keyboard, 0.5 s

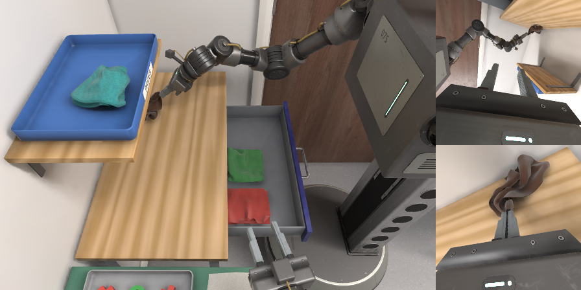R -217 709 794, -73 69 2, 14 12 98, 2. L 80 583 224, -24 9 97, -97 0 -24, 42. Base. Camera 1557, -2 79 61, 100 2 0

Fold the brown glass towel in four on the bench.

R> d46 r26 s43 k8 q9 j5 z3
